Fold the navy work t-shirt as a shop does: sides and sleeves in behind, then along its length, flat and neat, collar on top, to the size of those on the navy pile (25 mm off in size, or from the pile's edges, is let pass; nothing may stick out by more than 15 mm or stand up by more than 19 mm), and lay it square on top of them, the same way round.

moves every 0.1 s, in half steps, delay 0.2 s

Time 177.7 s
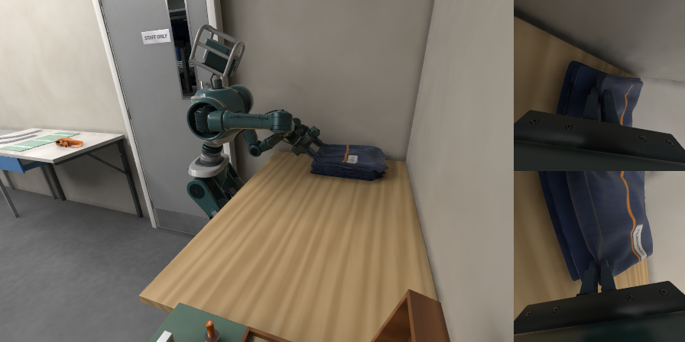C524 R574631573574567490562427472012e521566510 L593630615577564504562427472012e494636641

hold
R502498501500500500508 L500498500500500500507
hold
R498498499 L498498499
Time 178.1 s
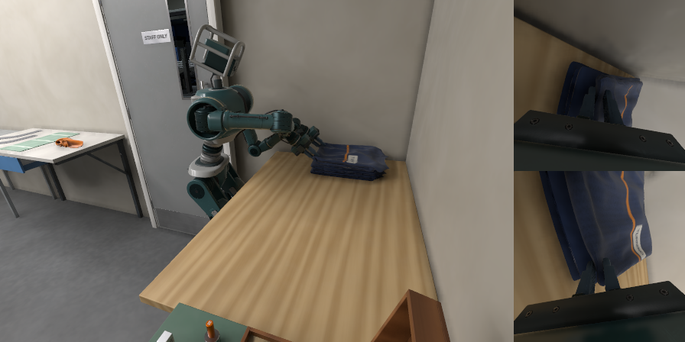C524 R574631573574567490562427473023e521566510 L593630615577564504562427472023e494636641

R490494500 L490494500
R481490504 L480490501
R474486506 L474488502
R474488506 L473490504500500500503
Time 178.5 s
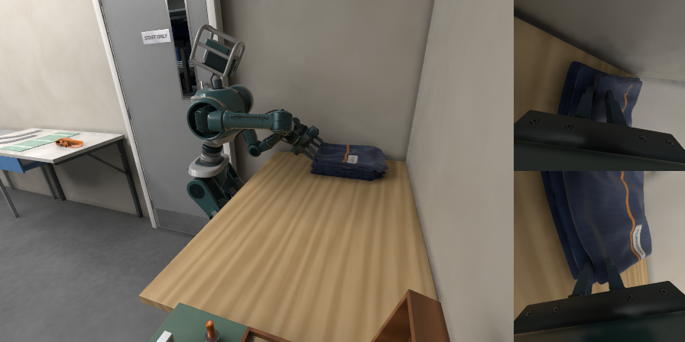C524 R571630574574567490562427472023e521565510 L590628615577564503562427472023e493636642

R475488505 L473488504
R475488505500500500503 L474488502
R475486505 L473488501
R475486505 L473488501
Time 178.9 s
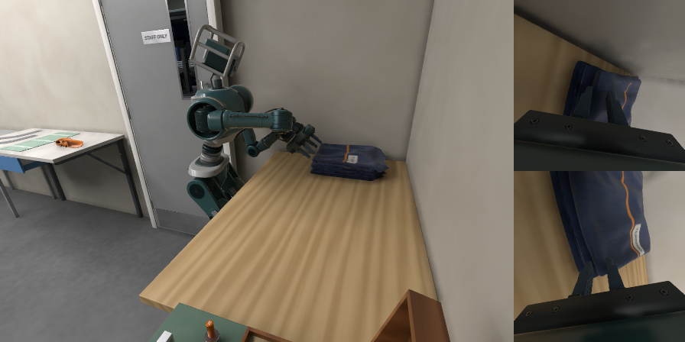C524 R566627575574567490562427472026e521564510 L584626616577564504562427472026e490637643

R474488506 L474488502
R477488506e503486507 L477488501
R490484500e501484498 L487484498499500502500
R505478493501500503500 L499478494
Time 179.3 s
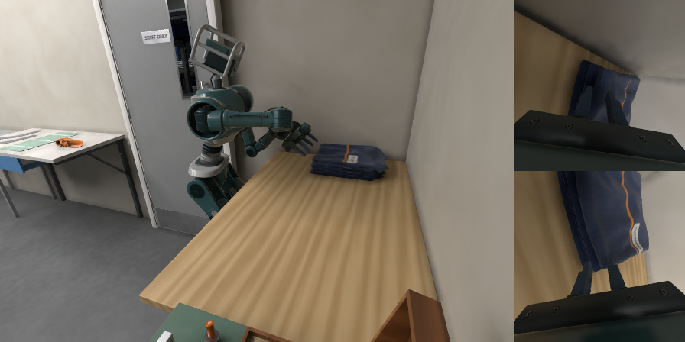C524 R561624576574567491562427472026e521562510 L579623616577564503562427472026e488638643

R514472490501500506500 L507472490
R520466489501500506500 L511468488499502502500
R520462489502500504500 L511464488e541494475
R522458486502500504500 L511460488499502502500
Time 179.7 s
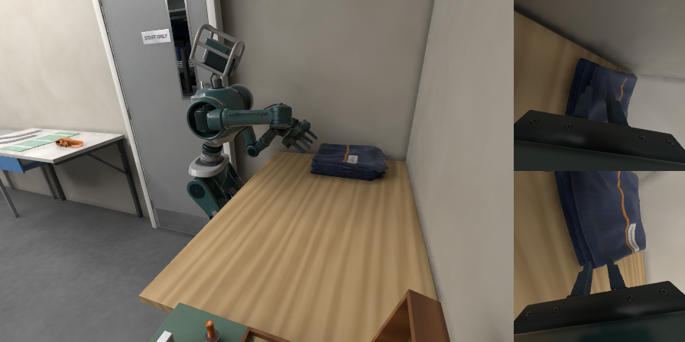C524 R563619574572569491564429472026e521558508 L580618614576565503563427473026e493636641

R523456484503500507500 L510456485499502502500
R525452485503500507500 L513452485499502502500
R526452484503500507500 L513452485498504503500
R527450482503500507500 L514450483
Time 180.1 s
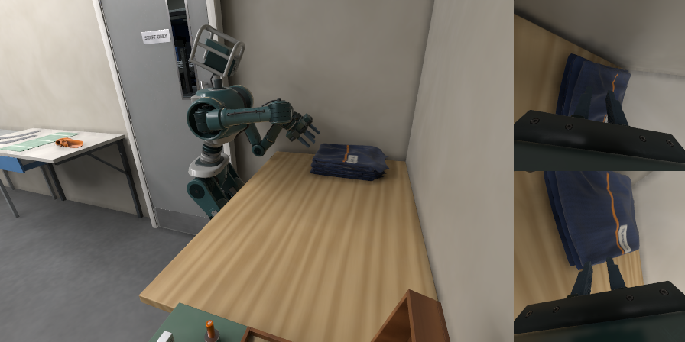C524 R568609571569572492567432471026e519553503 L582609612576565501563427472026e503633635

R526448484503500507500 L514450483499502502500
R527448485504500505500 L513450485499502502500
R526450484504500505500 L513452485498502503500
R526452484503500507500 L513452485
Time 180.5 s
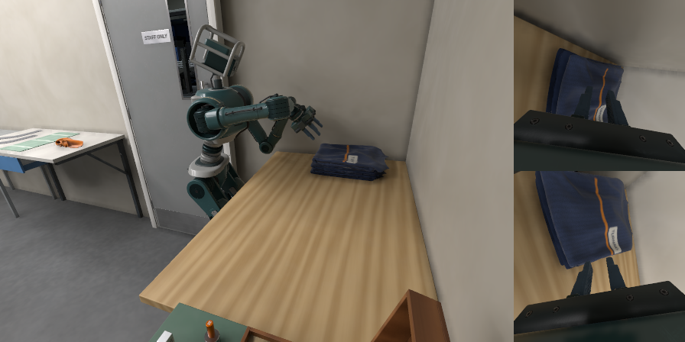C524 R574597567565575494571436469026e517548499 L585597608574567498564428472026e514628630

R525454485503500507500 L513454485497502501500e533470462
R522456486501500506500 L512456486497504501500e511474420
R519460486502500504500 L509462487e501472403
R518466488502500504500 L509466487e500470415
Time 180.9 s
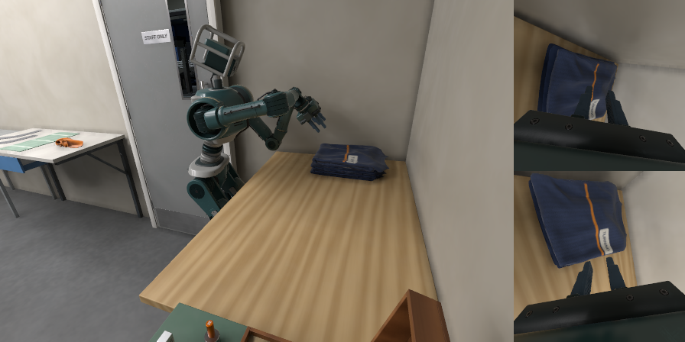C524 R578589565562578495573440468026e516544498 L588589605573568496564429472026e521621620

R517470490502500504500 L508470491500500500500e503470436
R513474495 L507474493499502502500e503472453
R507484497 L503486495e501484474
R503496499
